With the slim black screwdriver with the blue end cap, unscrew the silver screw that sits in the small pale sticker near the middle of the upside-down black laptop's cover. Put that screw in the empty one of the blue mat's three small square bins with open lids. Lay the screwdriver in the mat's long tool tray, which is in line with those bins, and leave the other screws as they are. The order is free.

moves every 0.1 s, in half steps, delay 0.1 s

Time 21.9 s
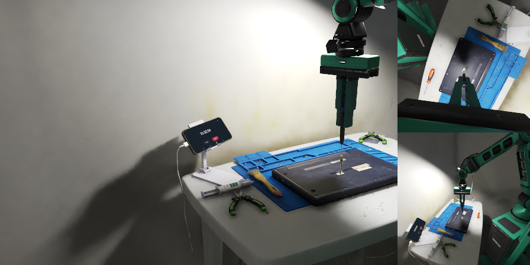C518 R587571470497600499441499580010e638444398

R501520496
hold
hold
R502522497498492499500
R501522498498486499500
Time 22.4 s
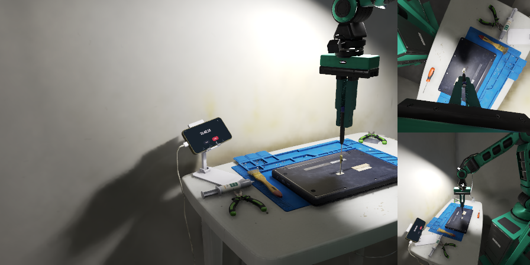C518 R586571470497600499438499579010e638444398

R500522497498484499500
R501522496500486497500
R501522496500486497500
R501522496500484497500
R501522496500484497500
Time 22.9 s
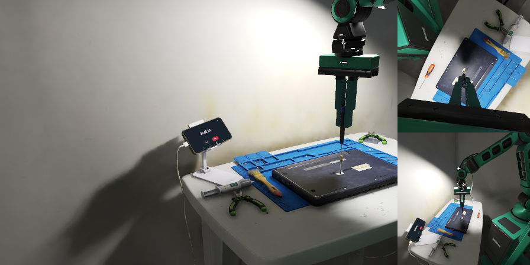C518 R586571470497600498429499570010e638444398

R501520496500484497500
R501520496500484497500
R501520496500484497500
R501520496498484499500
R501520496498484499500
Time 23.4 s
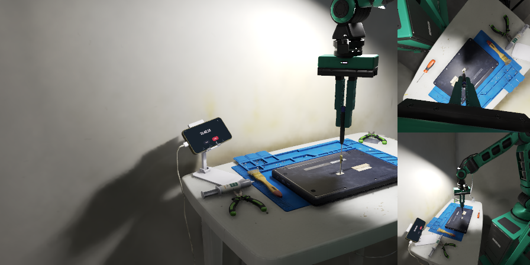C518 R586571470498600498420499559010e637444398

R501520496500484497500
R500520497500484497500
R500520497500484497500
R502520497498484499500
R501520496498484499500
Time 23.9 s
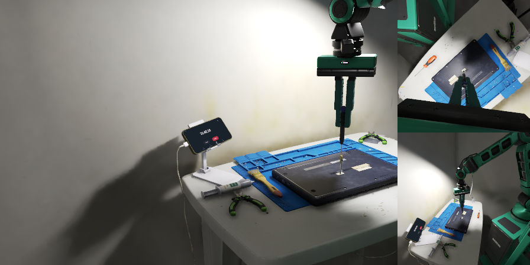C518 R586571470498600498412499548010e637445398

R501520496500482497500
R499520494500482497500
R501520496500484497500
R501520496500482497500
R501520496500482497500
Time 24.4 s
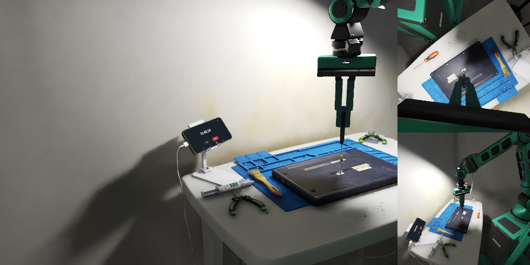C518 R586571470498600498406499534009e636445398

R501520496498484499500
R501520496498484499500
R501520496500482497500
R500520497500482497500
R500520497498482499500
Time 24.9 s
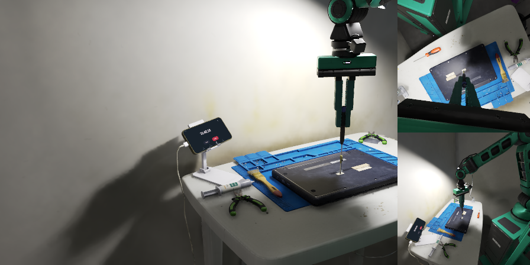C518 R586571470499600498402499520009e635445398

R501520496498482499500
R499520494500482497500
R499520494500482497500
R501520496500482497500
R501520496498480499500
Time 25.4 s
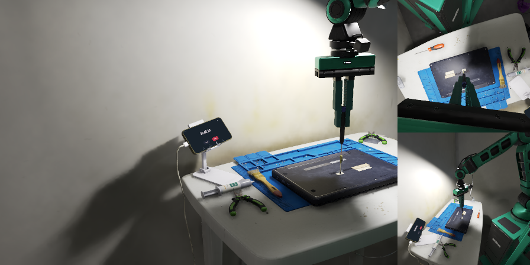C518 R585571470499600497400500505009e634445398

R501520496498480499500
R501520496500482497500
R499520494500482497500
R501520496500482497500
R501520496500480500500
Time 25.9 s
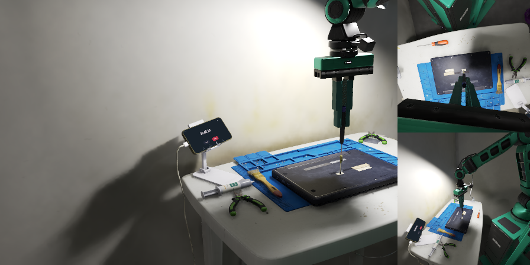C518 R585571470500600497401500489009e634445398

R501520496500480500500
R501520496500480497500
R499520494500482497500
R501520496498482499500e481514521
R501520496498480499500
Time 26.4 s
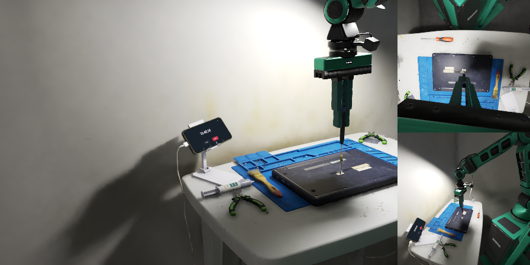C518 R585571470500600497404500473009e633445398

R501520496500480497500
R501520493501482498500
R502520494500480500500
R501520496498480499500
R501520496500482497500
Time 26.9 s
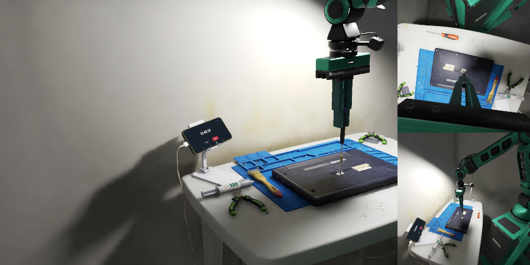C518 R585571470500600498410499457009e632445397

R499520494500482497500
R501520496500480497500
R501520496498480499500
R501520496498480499500
R501520496500482497500
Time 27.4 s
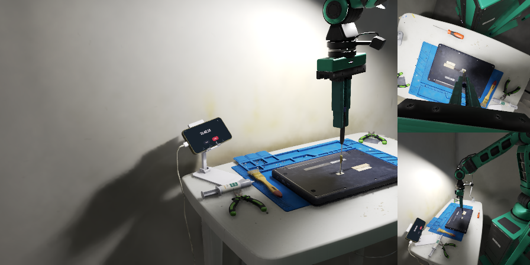C518 R585571470501600498418500442009e631446396

R502520494501488498500
hold
R502520497498498499500
hold
R501520496
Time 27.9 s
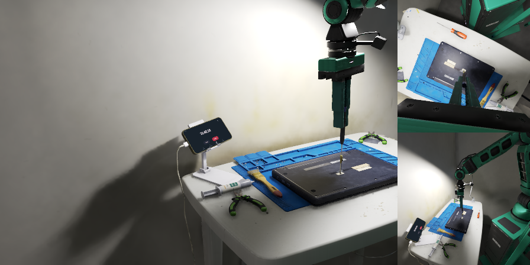C518 R584571470501600498422500437009e630445396

hold
hold
hold
R501522496500492497500
R501522496500486497500
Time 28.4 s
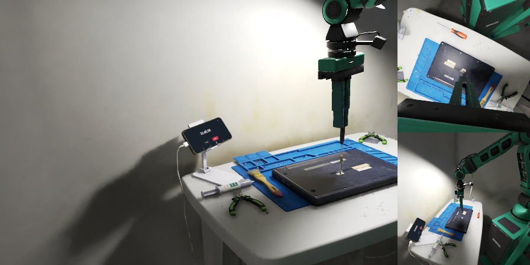C518 R584571470501600498423500436009e630446396

R501522496498484499500
R501522496500484500500
R499522494501482498500
R499522494500482497500
R501522496498482499500
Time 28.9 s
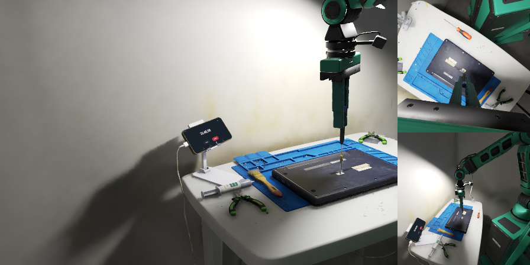C518 R584571470502600499434501425009e630446396

R504522495500482500500
R502522494500482500500
R501522496498482499500
R501522496498482499500
R499522494500482497500
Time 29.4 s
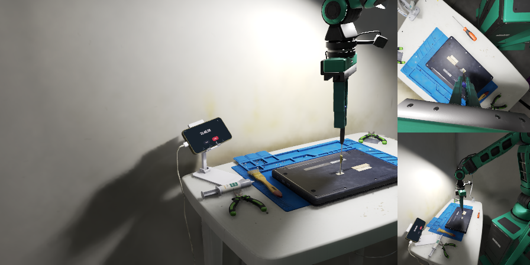C518 R584571470502600499446500416009e629446395

R499522494501482498500
R501522496500482500500
R502522497498480499500
R501522496498480499500
R502522494500482500500
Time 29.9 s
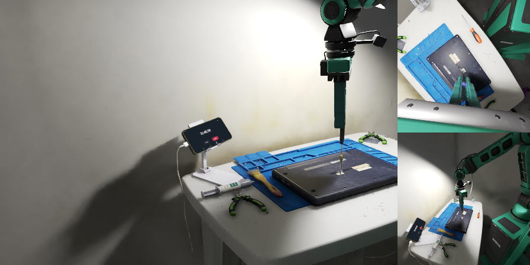C518 R584571470503600499462500408009e628446395

R502522494500480500500
R499522494500480497500
R499522494500480497500
R502522494500480500500
R504522495500480500500
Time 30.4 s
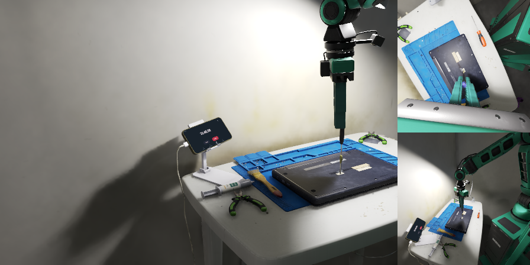C518 R584571469503600500479501402009e628446394

R501522496498480499500
R501522496498480499500
R502522494498480499500
R502522494500478500500
R502522494500478497500
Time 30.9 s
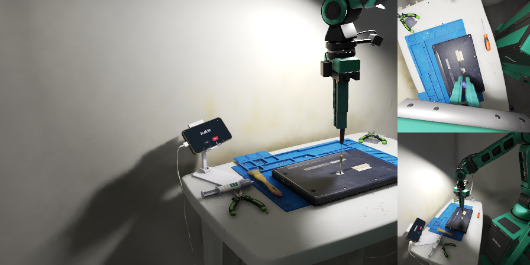C518 R584571469503600500497500400009e628445393

R501522496498478499500
R501522496498478499500
R502522494498480499500
R502522494500480500500
R502522494500478500500
